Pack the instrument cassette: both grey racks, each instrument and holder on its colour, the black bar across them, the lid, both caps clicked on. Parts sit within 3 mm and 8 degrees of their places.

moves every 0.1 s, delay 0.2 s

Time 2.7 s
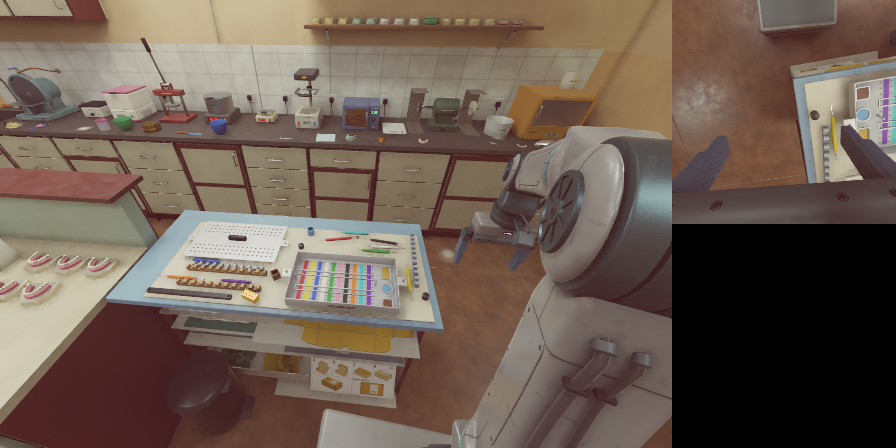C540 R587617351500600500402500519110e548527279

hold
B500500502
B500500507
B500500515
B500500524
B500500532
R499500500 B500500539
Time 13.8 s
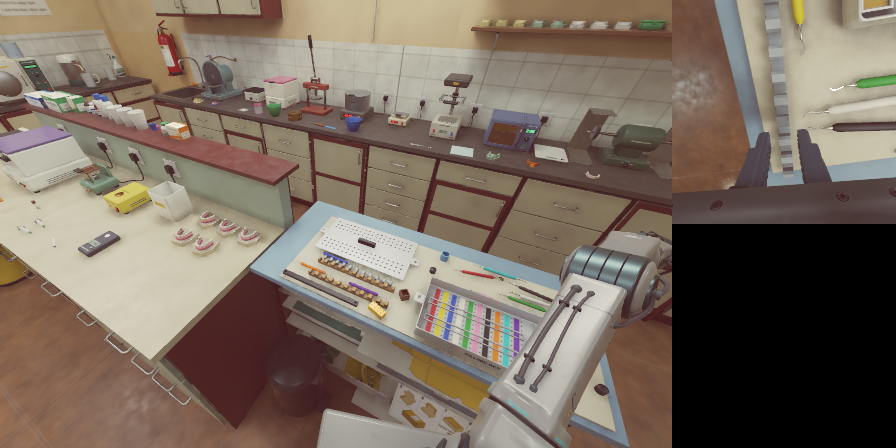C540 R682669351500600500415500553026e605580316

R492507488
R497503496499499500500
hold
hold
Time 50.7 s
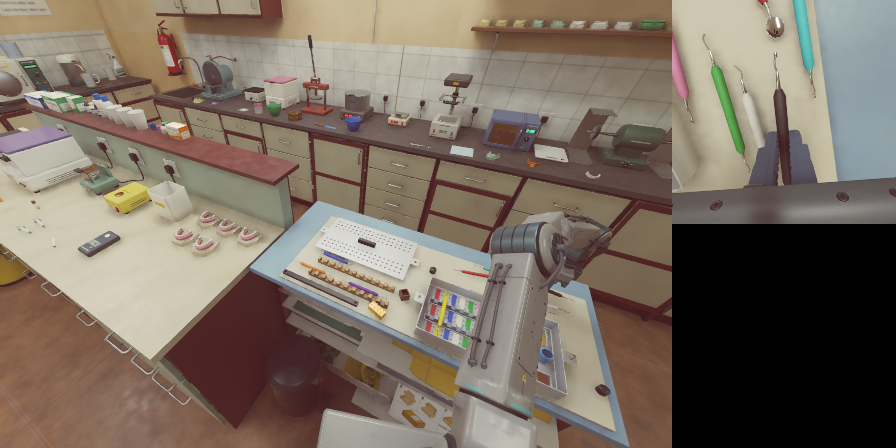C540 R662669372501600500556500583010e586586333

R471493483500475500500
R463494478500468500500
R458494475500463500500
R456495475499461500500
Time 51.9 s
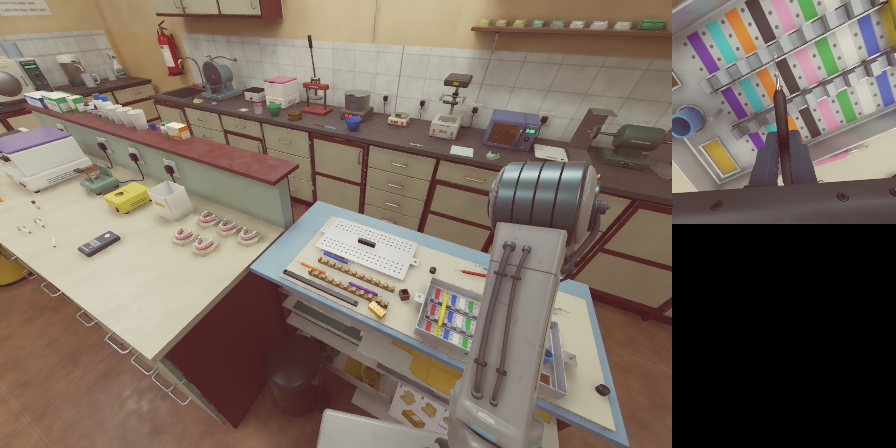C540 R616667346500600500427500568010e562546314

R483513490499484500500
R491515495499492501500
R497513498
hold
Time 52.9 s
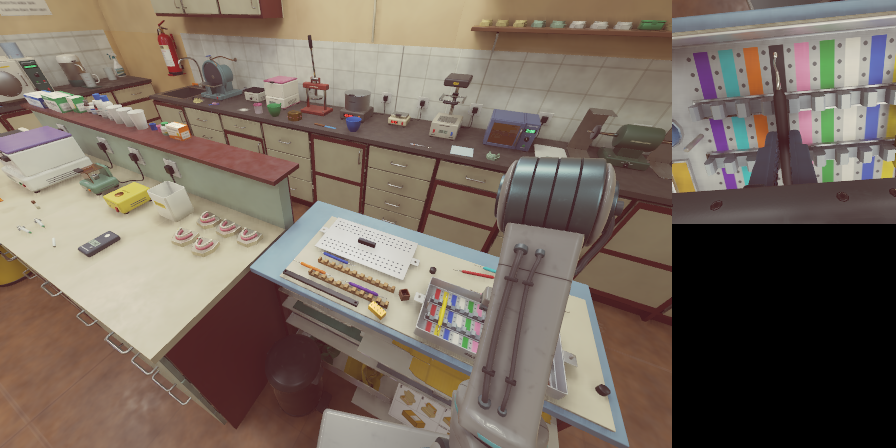C540 R608673341500600500412500548010e562545312

R500511499
R500508500
hold
R500502501501499499510
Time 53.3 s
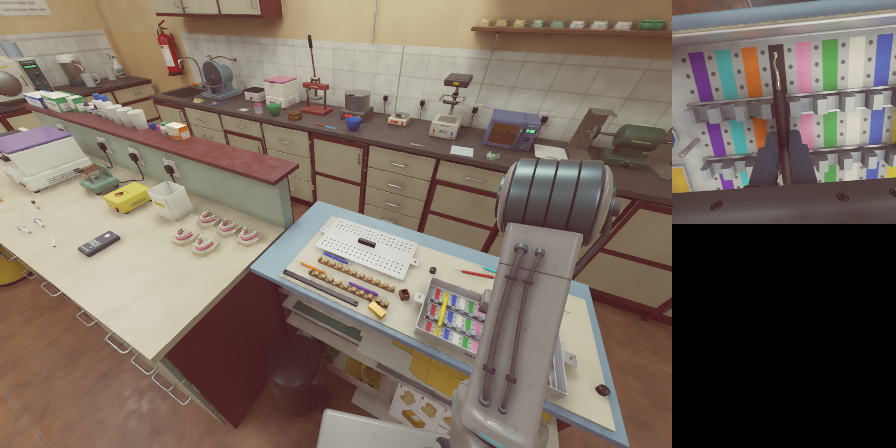C540 R608676341500600500412500548010e564547314

R500501500500499500505
R500501500500500500500
R500500500
hold
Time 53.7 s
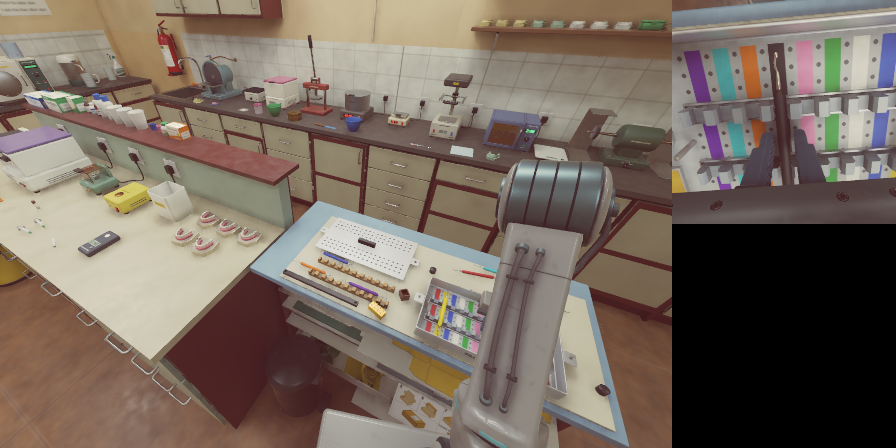C540 R608677341500600500412500547015e564547314

R500493500
R499486501
R493475504500498500500
R486470507500495500500
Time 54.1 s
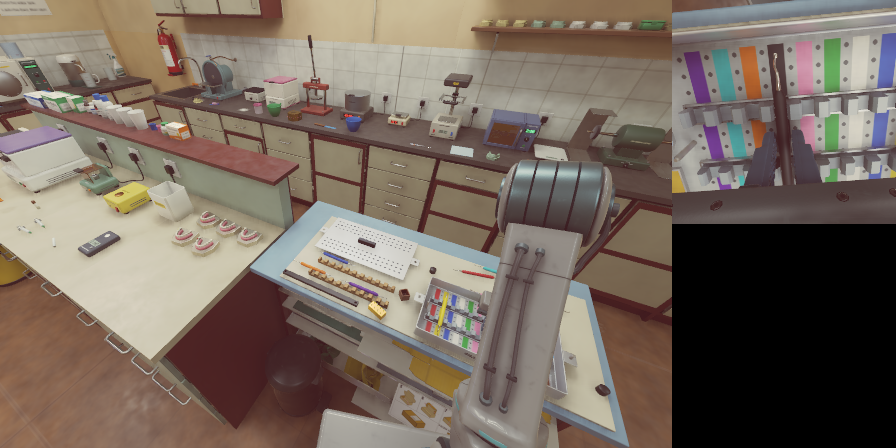C540 R608676341500600500412500547015e563546313

R476471514500491500500
R467478519500488500523
R458486525500485500500
R452492528500483500500
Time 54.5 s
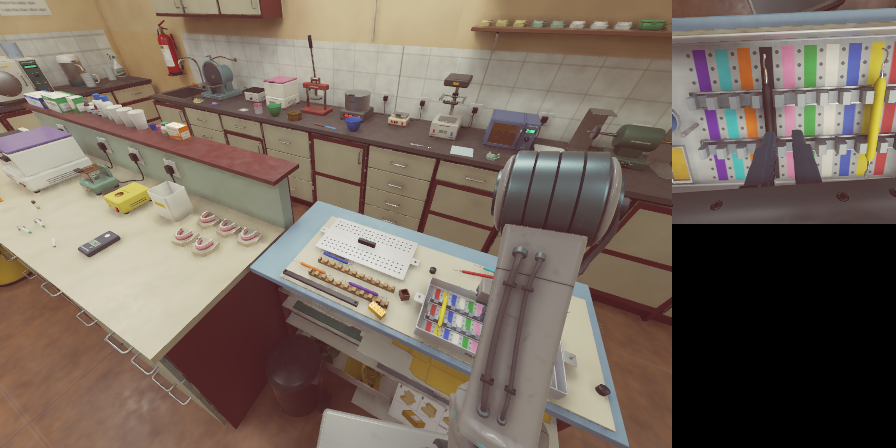C540 R601665345500600500408500540015e555540307

R449496530500482500500
R448499530500482500500
R449502529500482500500
R450505529500483500500e478507511
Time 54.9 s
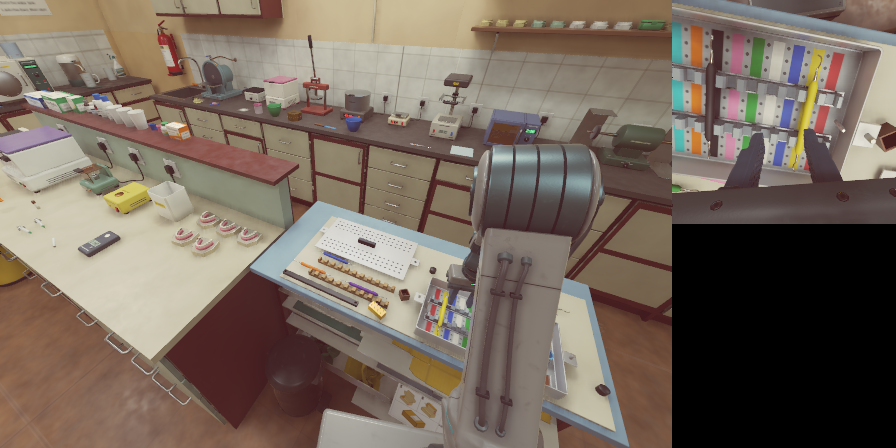C540 R582661357500600500401500517038e546539307

R455506526500484500500e480509512
R461506523500486500500
R471510517500489501500
R479514512500493501500
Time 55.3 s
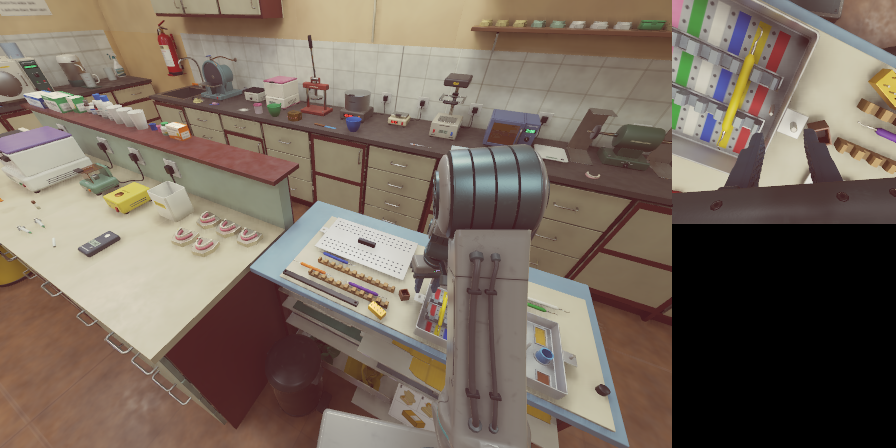C540 R563663368501600500400501494038e538542311

R490515507
R496512502
hold
hold
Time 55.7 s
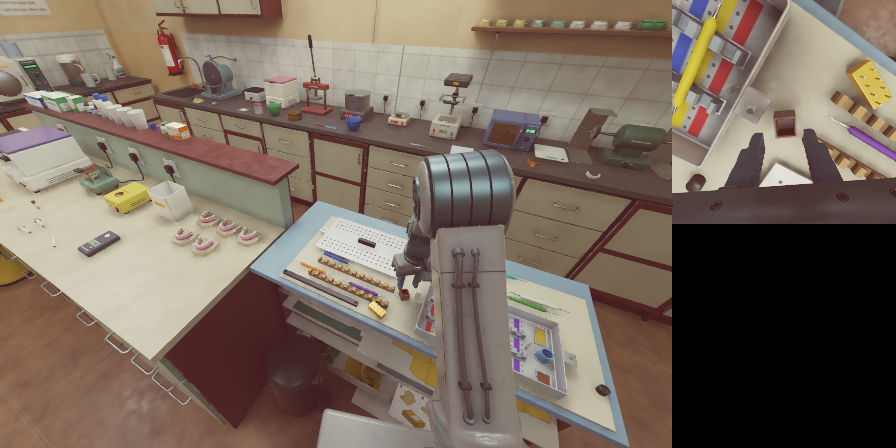C540 R556668373500600500401500485038e537546316

hold
R500500500
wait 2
R500507501500499500500
R500515501
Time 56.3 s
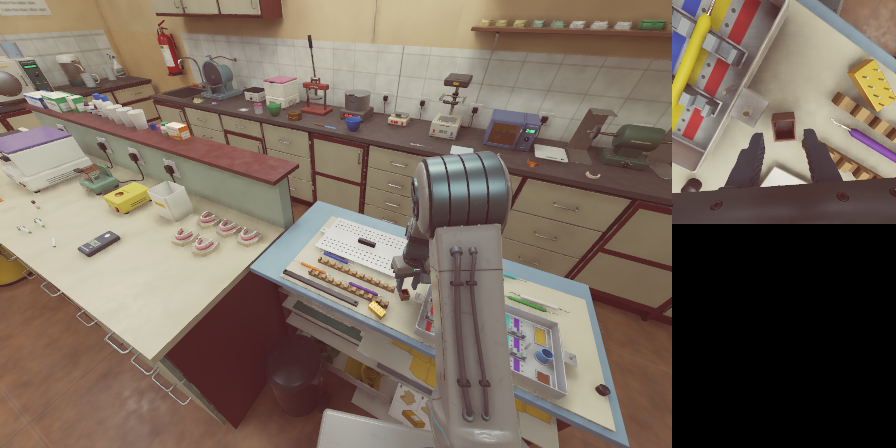C540 R555669372500600500401500485038e537546316

R500520501
R500518500
R500513500
R500509500
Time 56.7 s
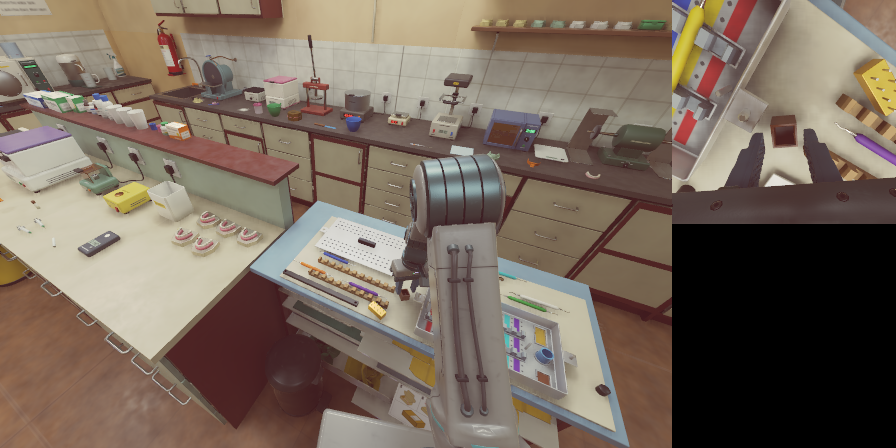C540 R555675373500600500401500484038e537549320

R500505500
R500502500500500500462
hold
hold
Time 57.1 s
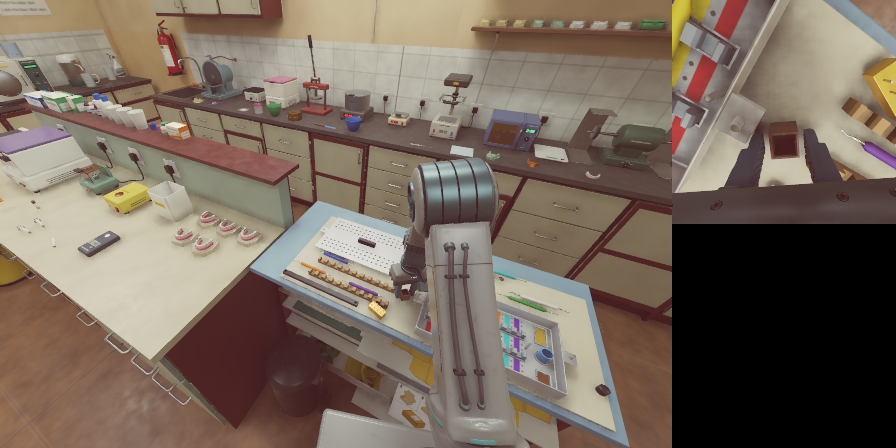C540 R555679373500600500401500484038e537551321

hold
R500499500
R500493500
R500486500
R500476500
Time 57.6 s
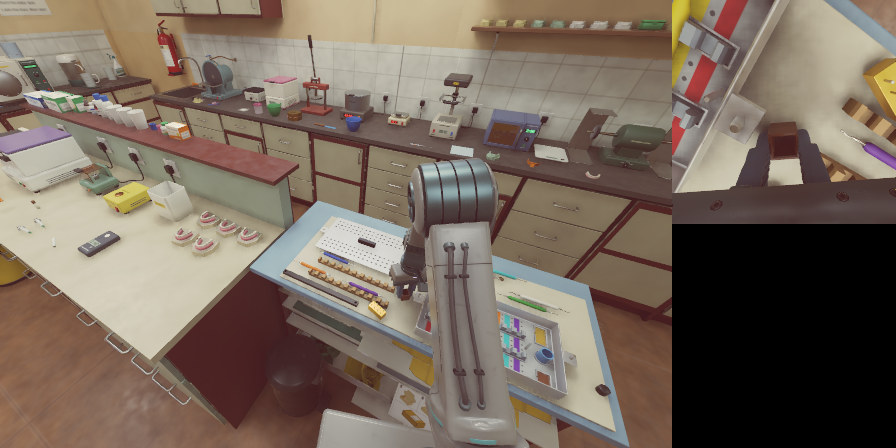C540 R555678373500600500401500484025e537550321

R500469500
R500467500
R501471498
R507482494500502500500
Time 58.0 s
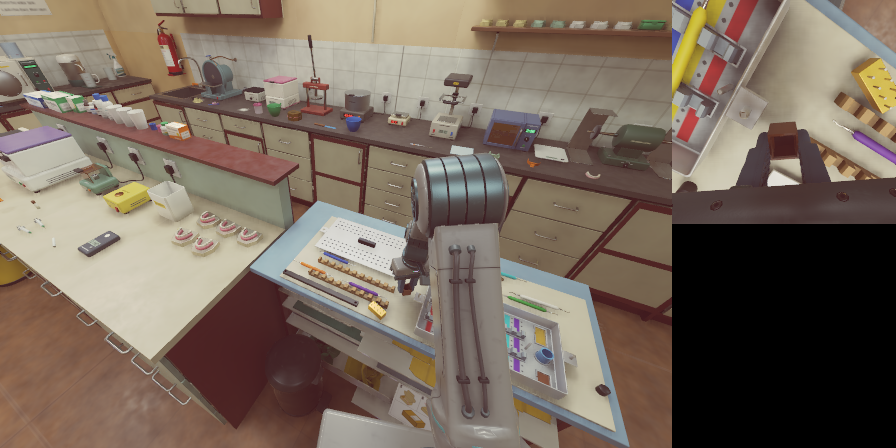C540 R555668373500600500401500484025e537545314

R515491489500504500500
R525496480500506500500
R534496473500508500500
R543496465500510500500e514489485
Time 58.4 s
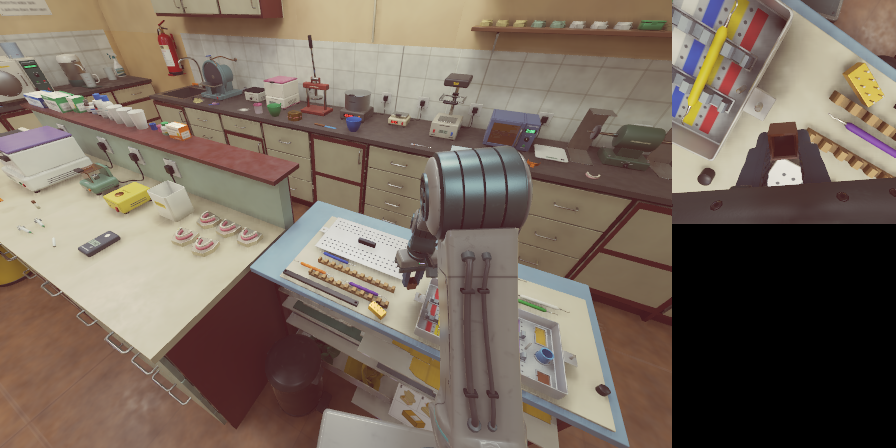C540 R559662370500600500401500488025e539541309

R550495461500512500500
R552496458500513500500
R553497457499513500500
R553498458499513499500
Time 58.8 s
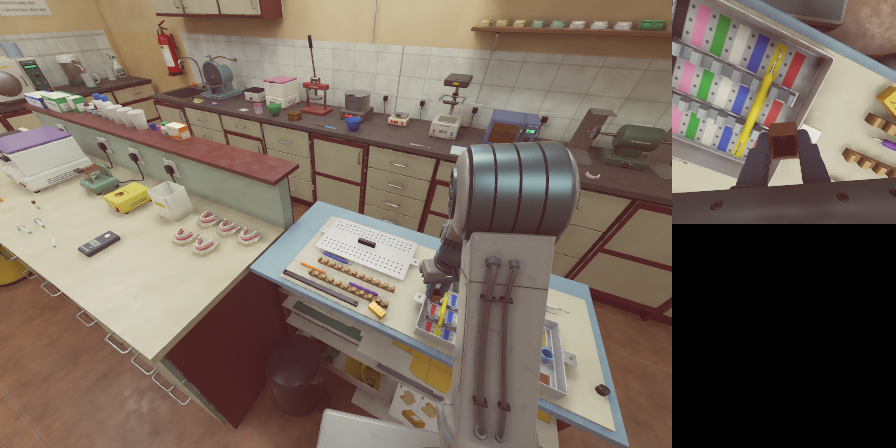C540 R577660355500600501400500502025e546537303

R552499459499513499500
R552501459500513500500
R552502457500514500500
R553504458500513500500
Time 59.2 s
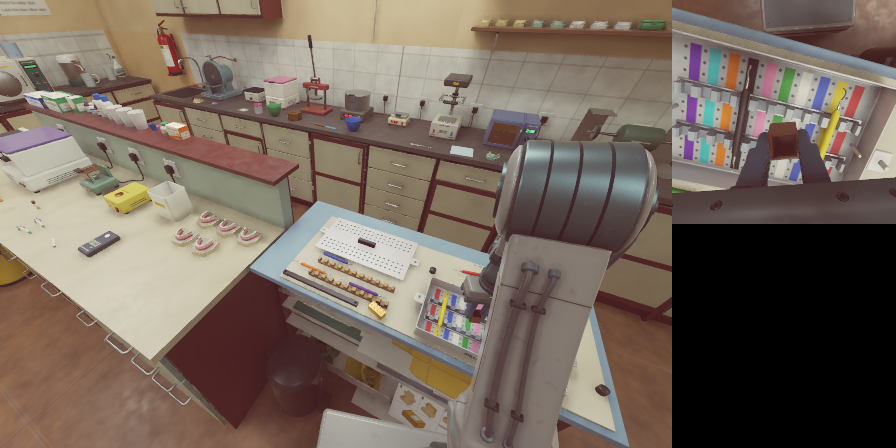C540 R598659338500600500402500521025e555535298

R551505459500513500500
R547505463500512500500
R540506467500510499500e522508502
R530513476499507499500
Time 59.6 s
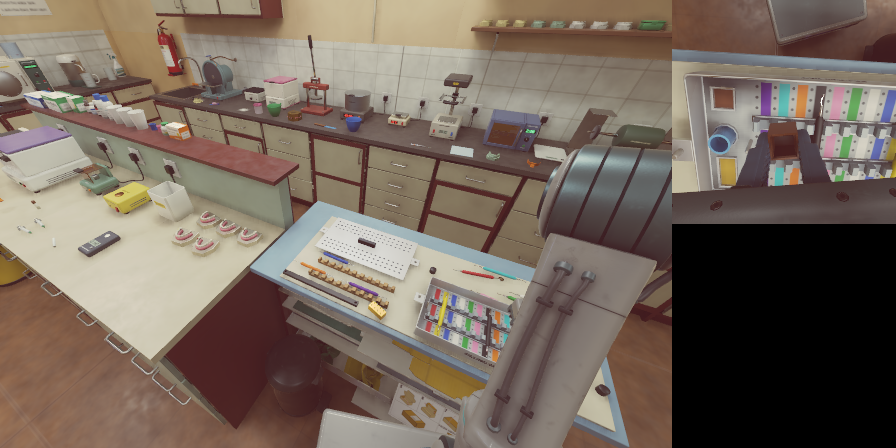C540 R618661321500600500408499538025e567537296

R521521484499505499500
R511527492500503500500
R504527496
R500521499
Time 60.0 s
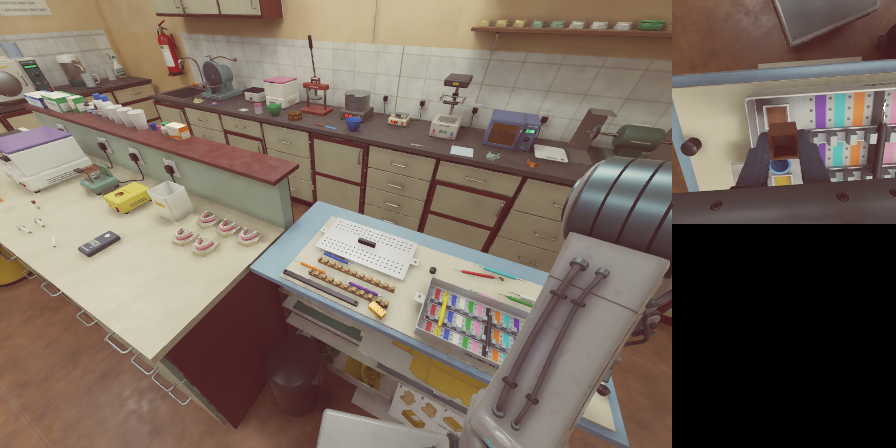C540 R629667312500600500412500547025e575542300

R499514500
hold
R499502500
R500500501
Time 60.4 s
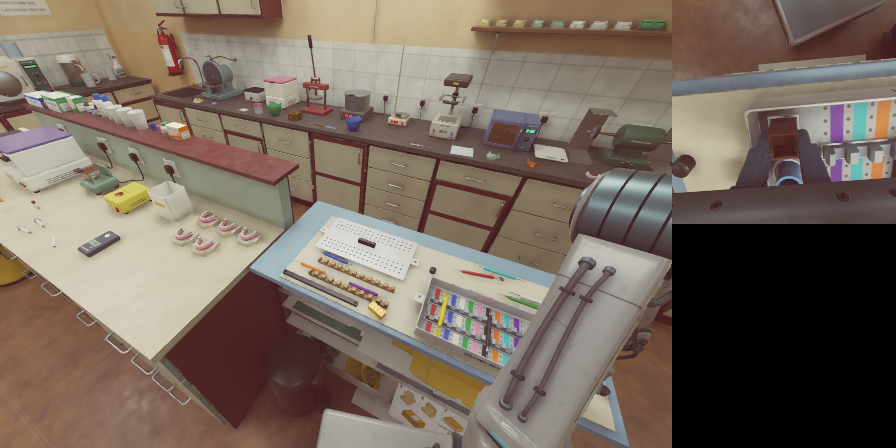C540 R630675311500600500412500548025e580545302

hold
hold
hold
R500501500
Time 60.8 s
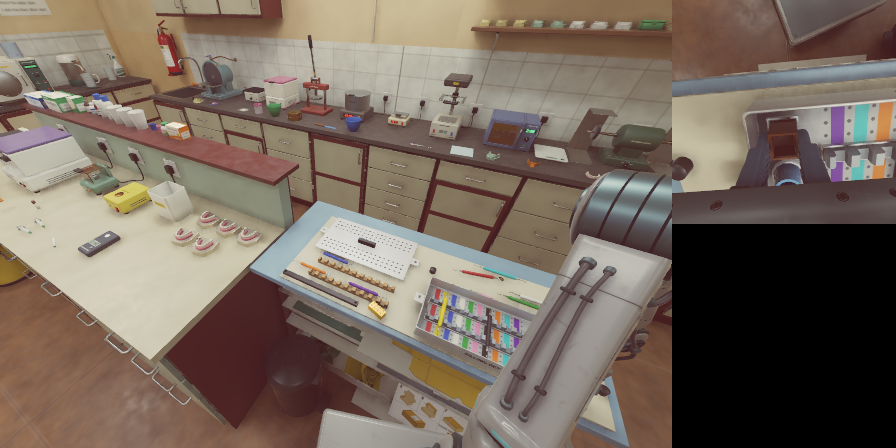C540 R630675312500600500412500548025e580545302

R500503500
R500505500
R500505500
R500504500
R500503500
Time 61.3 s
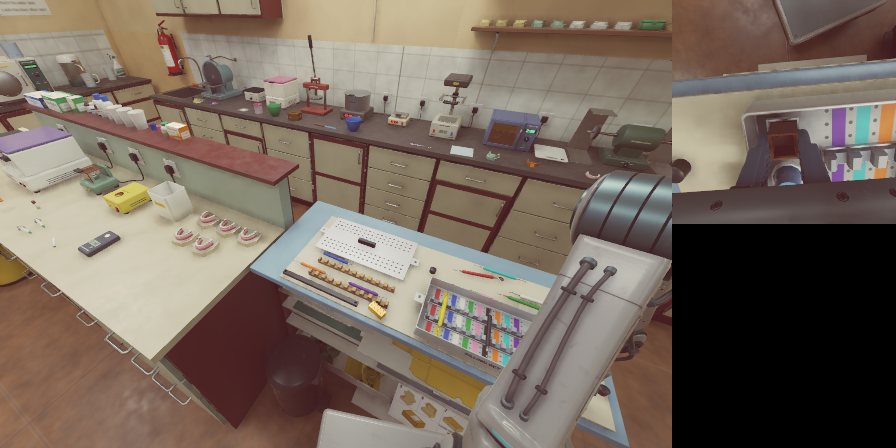C540 R630677312500600500412500547025e581546302

hold
hold
hold
R500500499500500500510
R500500499500500500507
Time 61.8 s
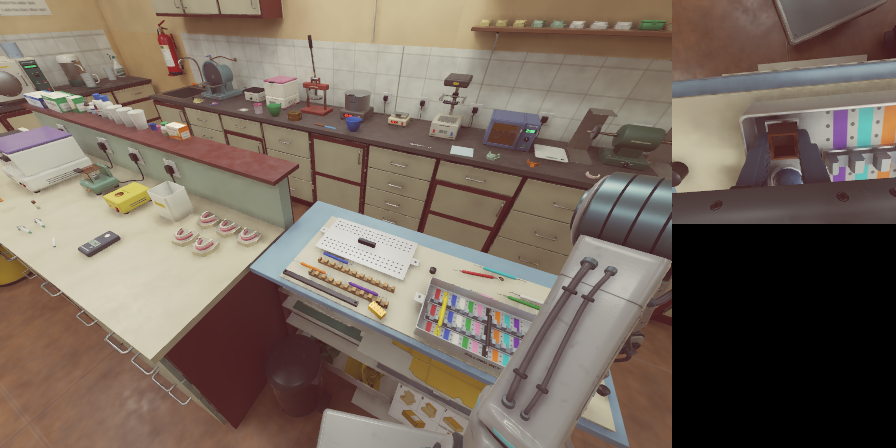C540 R630678312500600500412500548025e581546303

hold
hold
R500496500
R500489500
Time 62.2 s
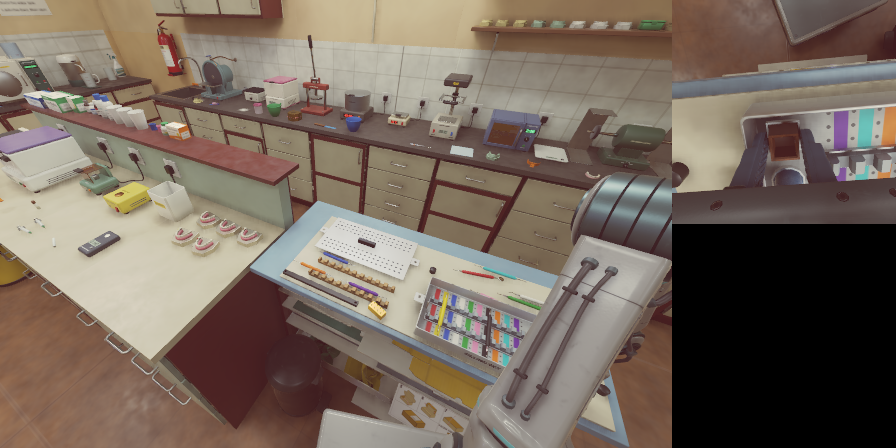C540 R630678312500600500412500548032e581546303

R500482500
R500476500
R500478505500502500500
R499486513500506500500
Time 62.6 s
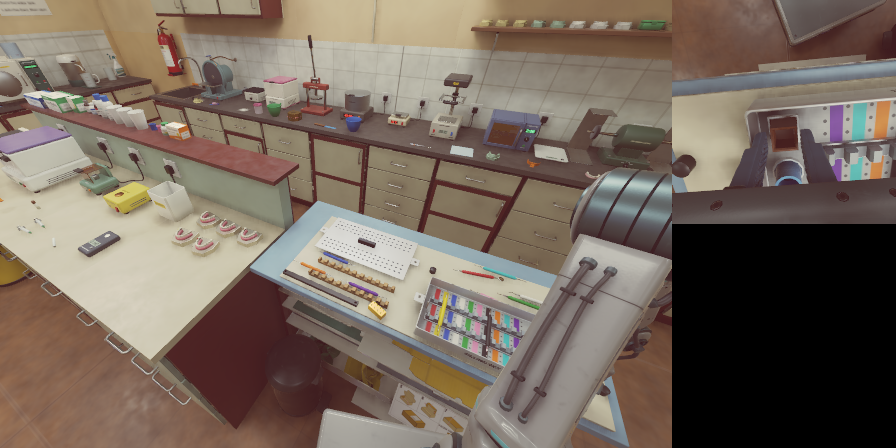C540 R630671311500600500412500547032e577543300

R498494526500511500500
R497496538500517500500
R496495550500523500491
R495495559500528500500
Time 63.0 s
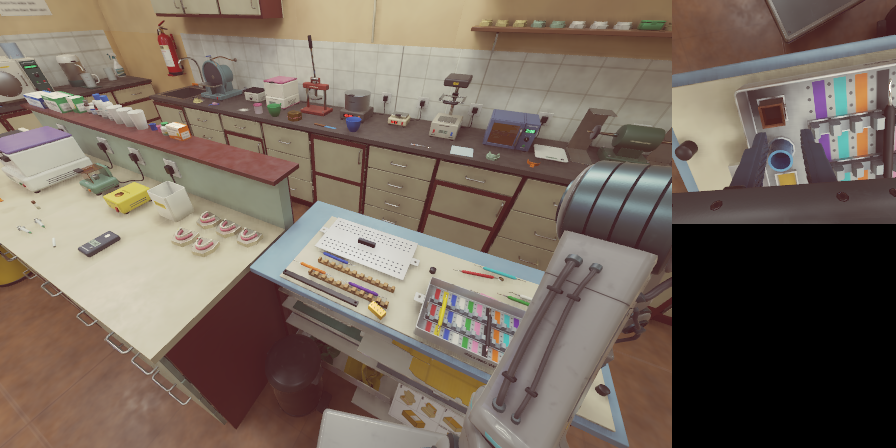C540 R629667321500600500420500560032e572543304

R494496565500531500500e479522538
R494497566500532500500e479526539
R494499566500532500500
R494501566500532500500
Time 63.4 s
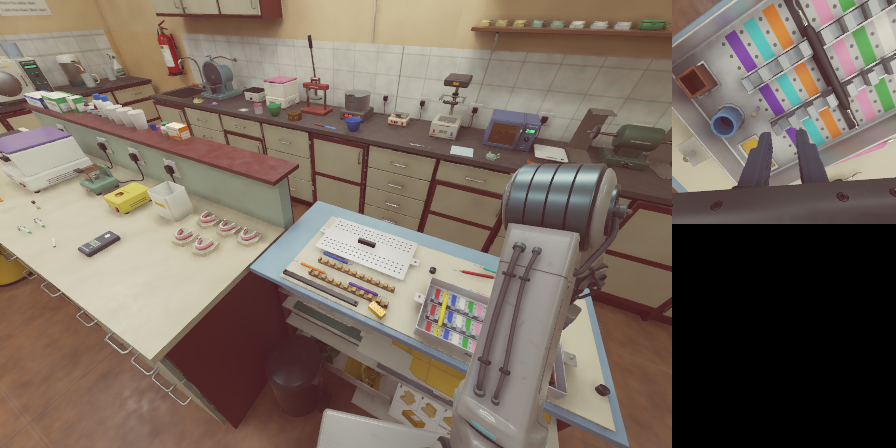C540 R627665346500600500450500587023e564551318

R495503566501532500500
R495504566501532500500
R495507562501530500500
R495510555500527500500
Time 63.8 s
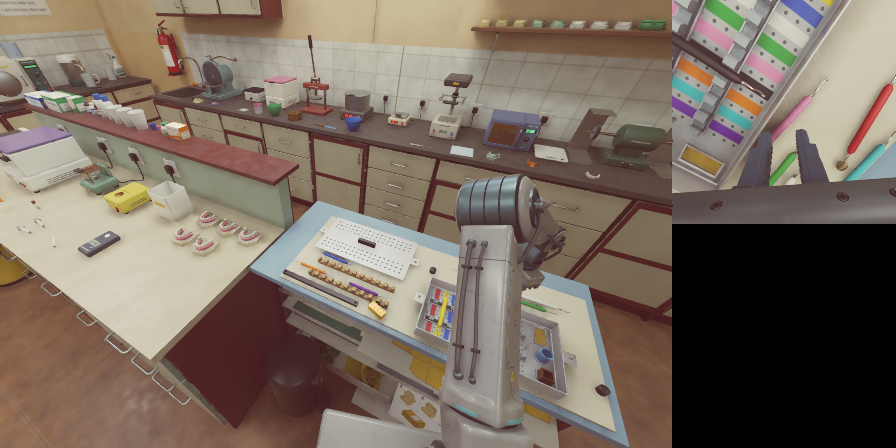C540 R625666372500600500493500600023e560565332

R496512545500522500500
R498512533501516500500
R499509519501510500500
R500504508
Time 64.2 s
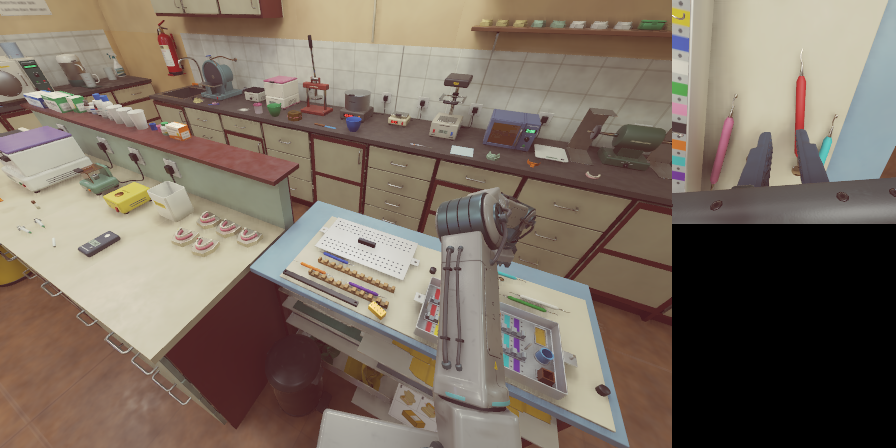C540 R624670391500600499524501597023e560579340

hold
hold
hold
hold
R501508499500501500500
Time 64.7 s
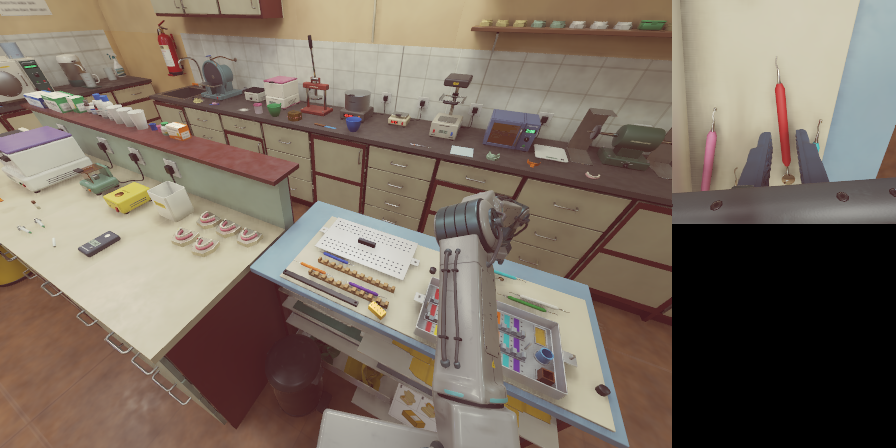C540 R624671394500600500527500596023e561581341

R501515499e499510504
R501520499
R500518500
R499513500
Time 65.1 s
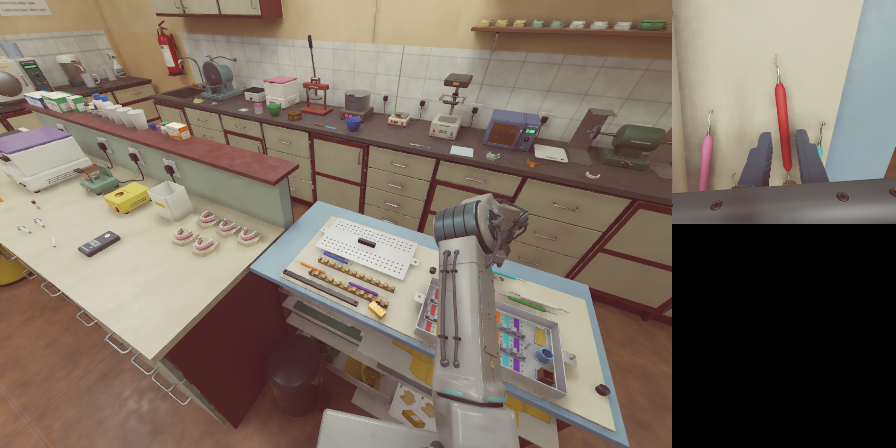C540 R624676393500600500528500596023e560584342

R500509500
R500504500
R500502500500500500477
hold
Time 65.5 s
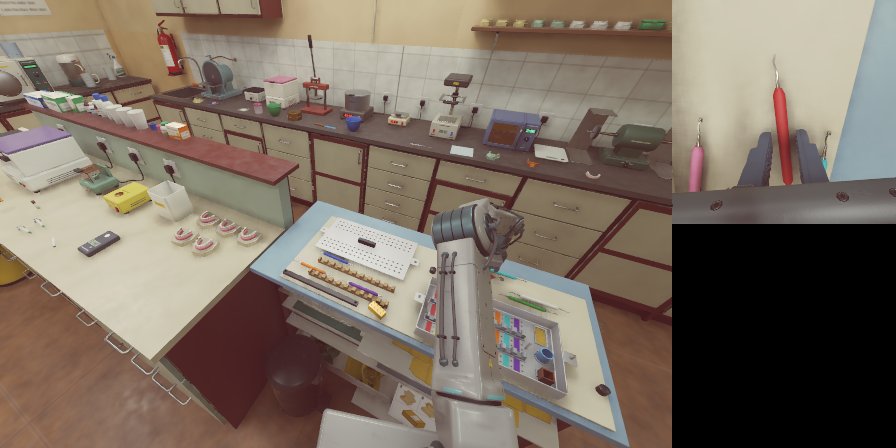C540 R624680393500600500528500596023e561586343

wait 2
R500499500
R500494500
R500486500
R500476500
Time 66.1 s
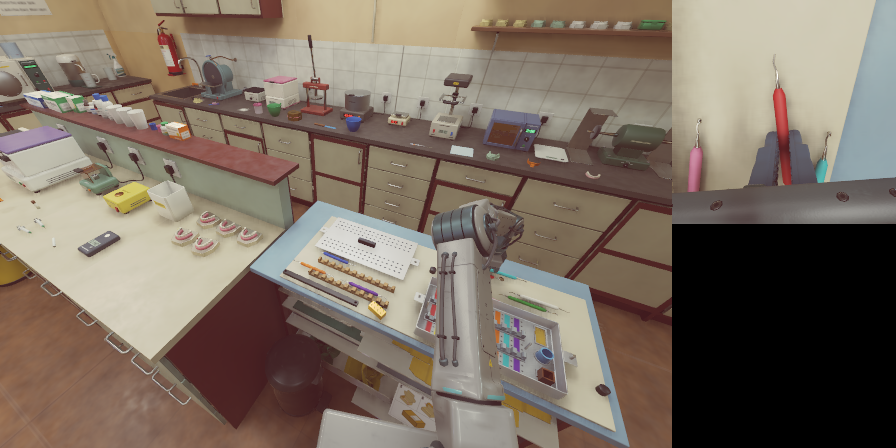C540 R624680393500600500528500596010e561585343

R499470499500499500500
R494474495500495500500
R487481491500490500500
R477488484500482500500
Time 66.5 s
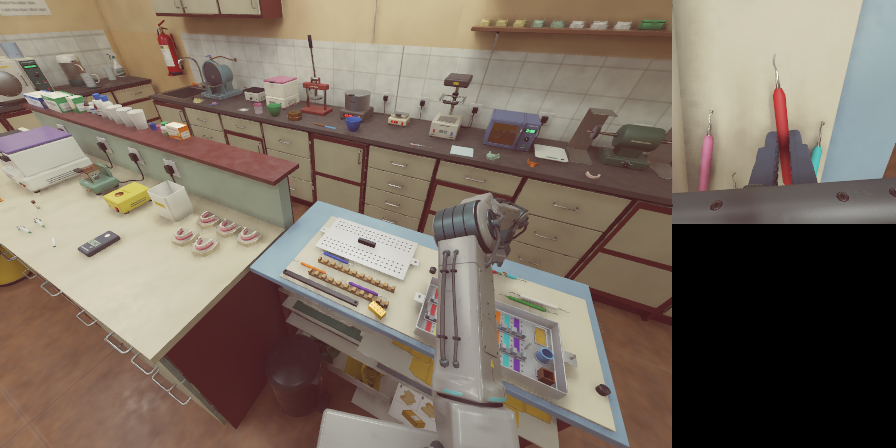C540 R624670393500600500527500596010e559579340

R469492478500475500500
R461494472500469500500
R456495469500465500500e473462477
R453496467499463500500
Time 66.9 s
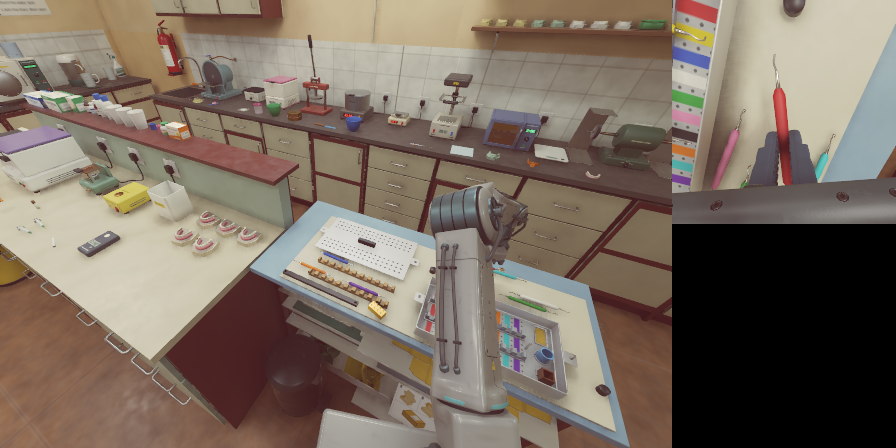C540 R614666386500600501500499600010e551566334

R453499466499462500500
R453501466499462500500
R454503467500462500500
R458505470500466500500
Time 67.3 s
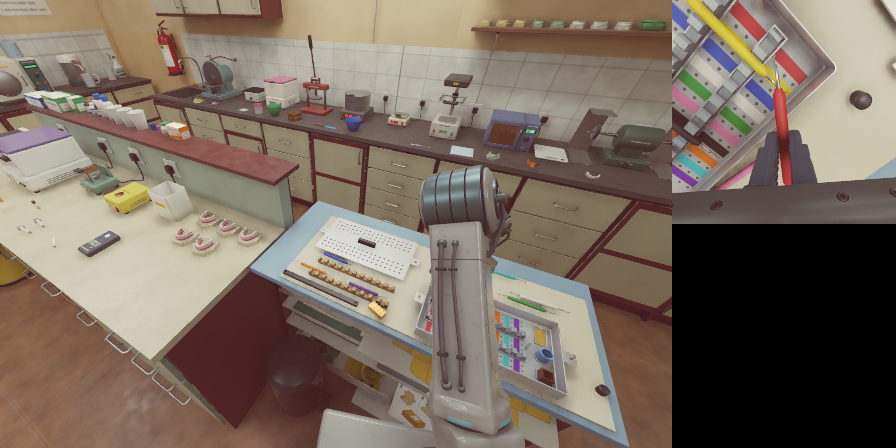C540 R595665373500600500450500587010e543552323

R464506474499471500500
R474505481499478500500
R482504487500484500500
R490507493500492500500
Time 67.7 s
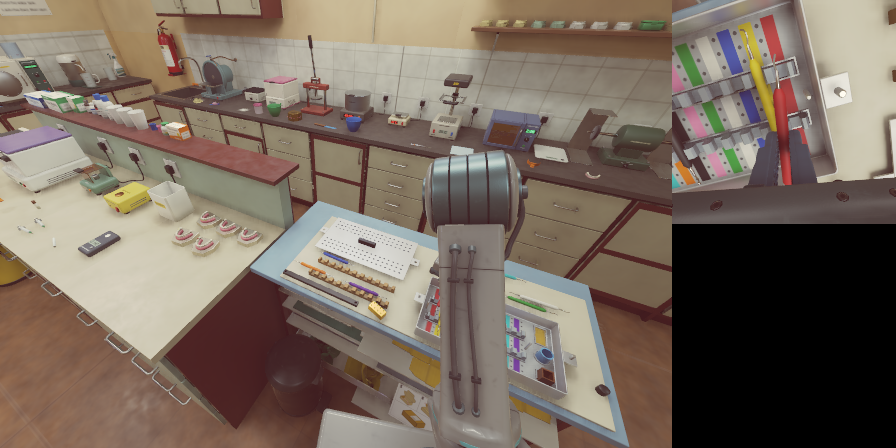C540 R579667362501600500417500556010e540545314

R497511497
R500513500
R501512500
R500507500
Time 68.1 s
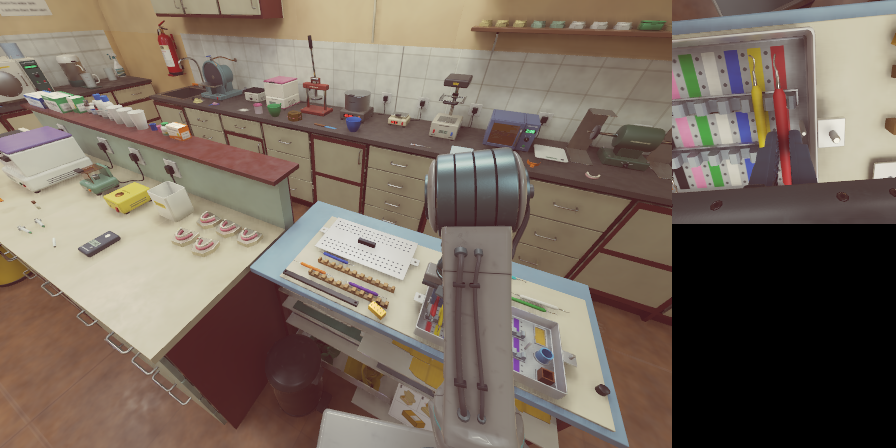C540 R575671359501600500412501547010e540545315

hold
hold
hold
R500504500
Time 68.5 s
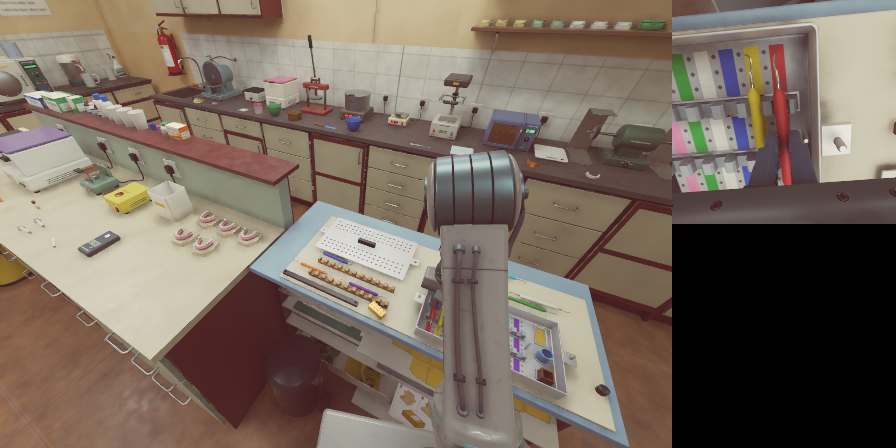C540 R575673359501600500412500548010e540546316

R500508499
R500510499
R500508500
R500505500
R500502500500500500510
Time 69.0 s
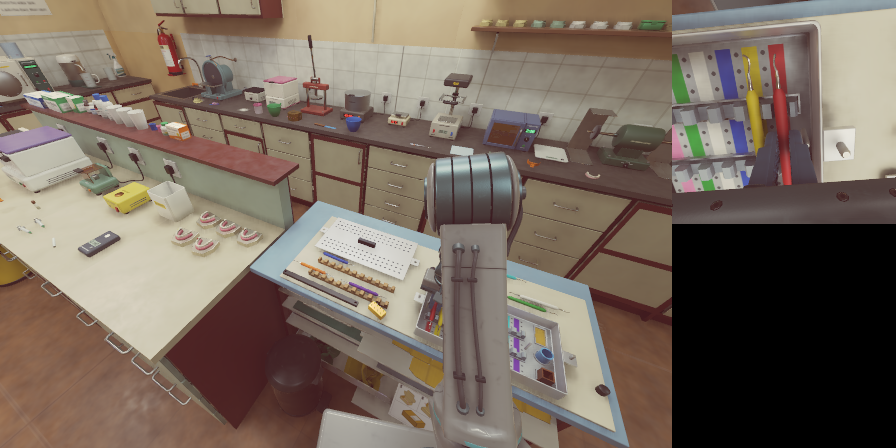C540 R575676359501600500412500548010e541548318

R500500500500500500505
R499499501
R499493500
R500486500
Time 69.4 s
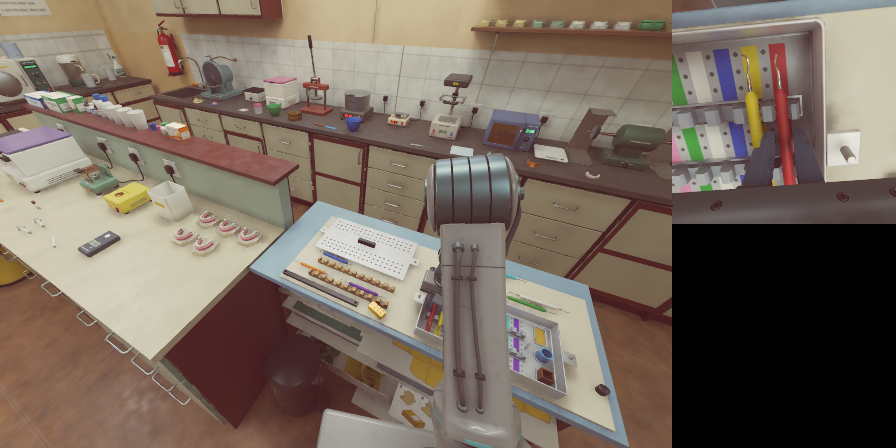C540 R575677359501600500412500548015e541548318

R500476500e492489486
R499471500500499500500e492487483
R494474499500495500500e493487482
R488482498500489500500e495489485
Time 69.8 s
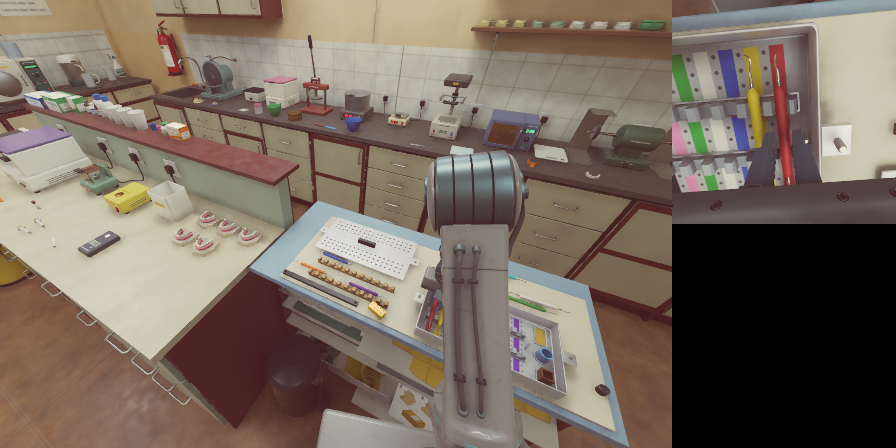C540 R575670359501600500412500548015e539544313

R478490497499480500500e494491486
R469494496500472500517e494491486
R461497495500465500500e493492485
R456497494500461500500e492492486
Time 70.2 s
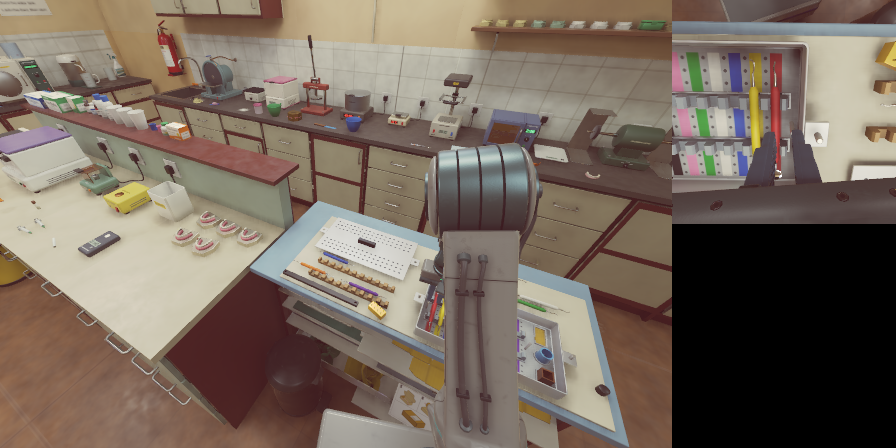C540 R569664358501600500404501529015e537540307

R453501494500459500500e492494488
R453505494500459500500e492497494
R458514495499463500500e492503502
R464521496499468500500e492507510
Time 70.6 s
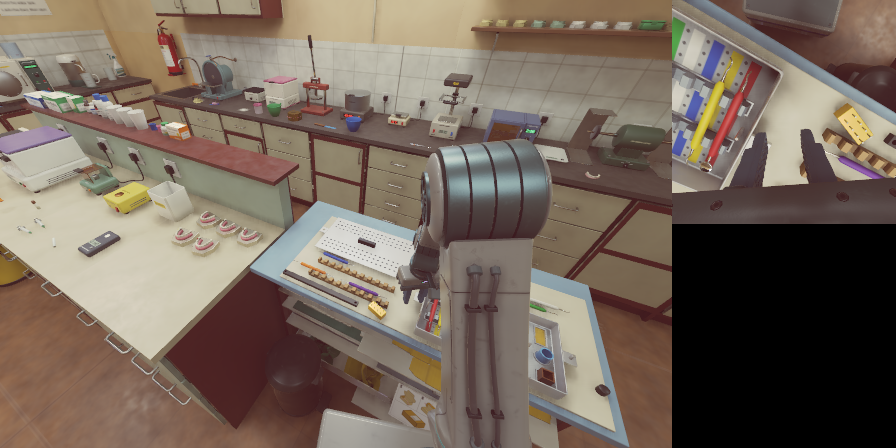C540 R551663356501600501403501475032e533537302

R472521496500476501500e494508511
R481514498500483501500
R490507498500491501500
hold
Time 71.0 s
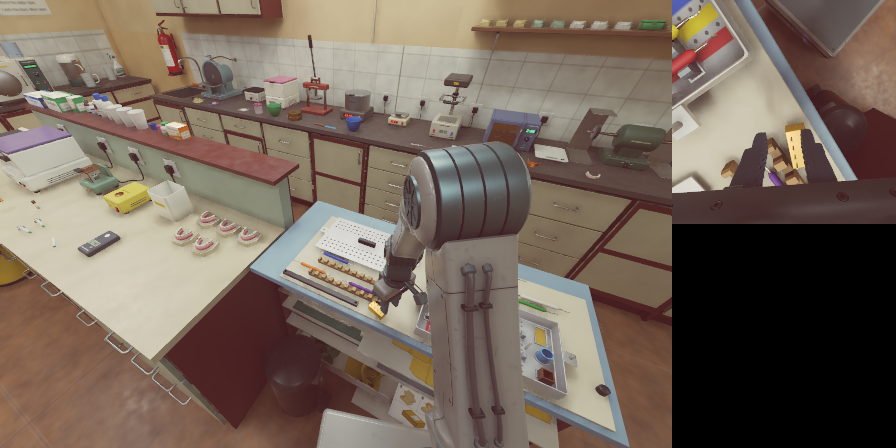C540 R537670355500600500421500438032e531539306

hold
hold
hold
hold
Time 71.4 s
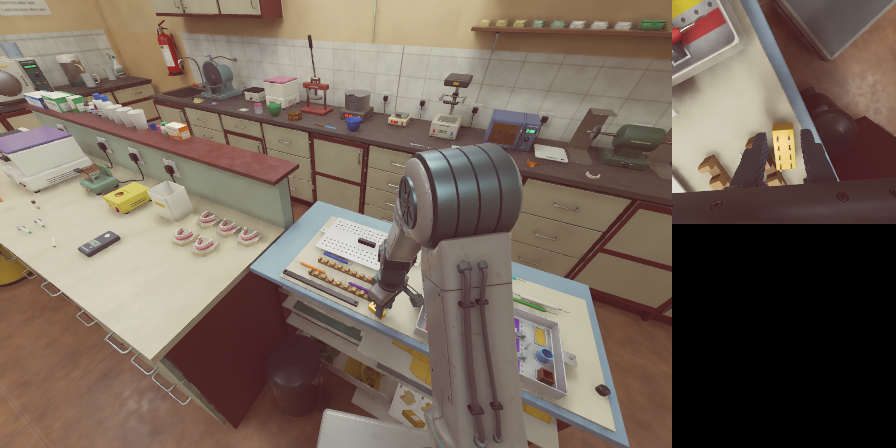C540 R536672355500600500425500434032e531540306

R501500501
hold
hold
hold
R500502500
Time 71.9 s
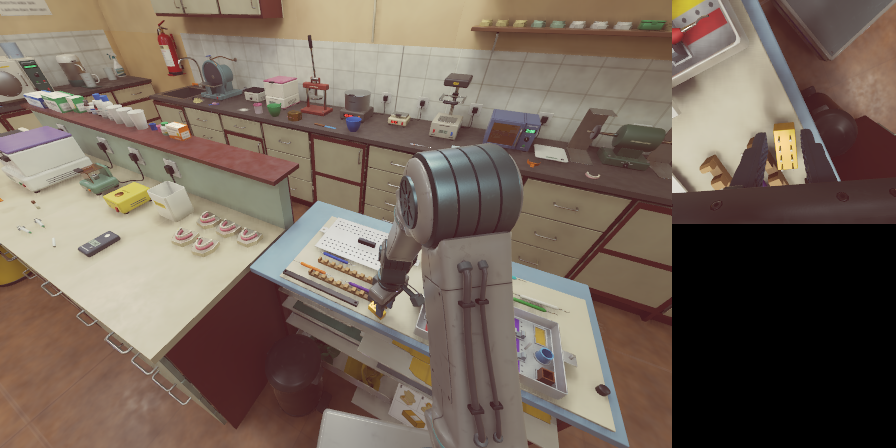C540 R536672355500600500424500435032e531540306

R500505500
R500510500
R500514500
R500513500
R499509500
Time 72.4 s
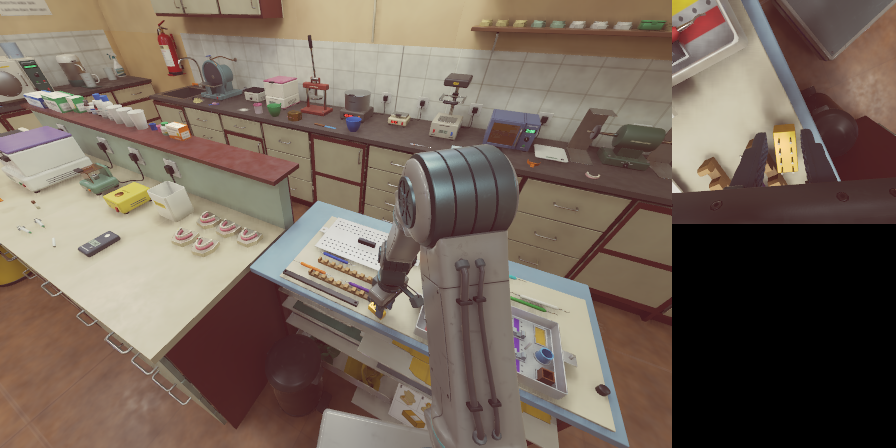C540 R536674355500600500424500435032e531542309

R499504500
R500502500500500500468
hold
hold
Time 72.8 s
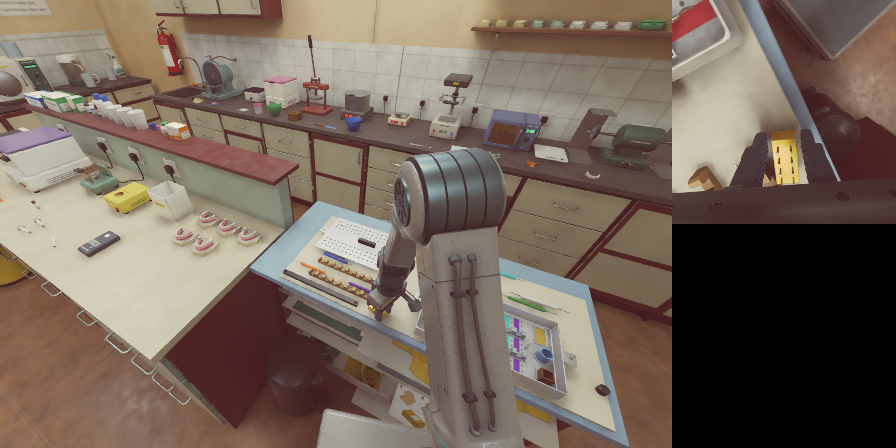C540 R536678355500600500424500435032e531543311

hold
R500499500
R500494500
R500486500
R500476500
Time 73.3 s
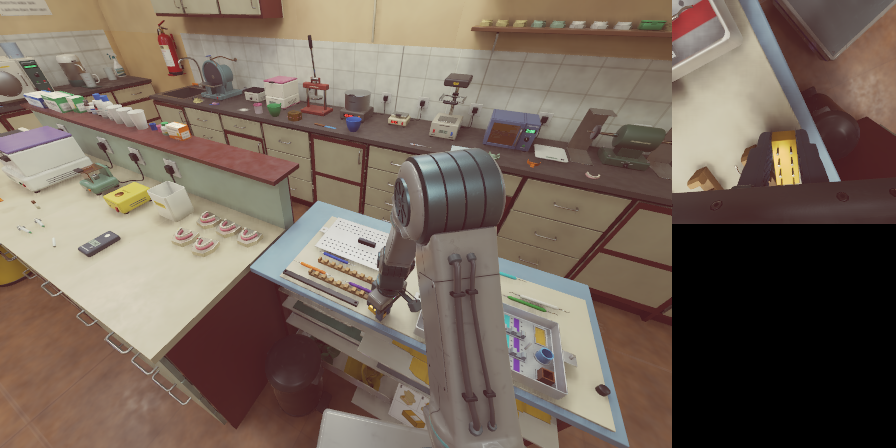C540 R536678355500600500424500435023e531543311

R501470500
R509473498500503500500
R518482496500506500500
R531490494500510500500
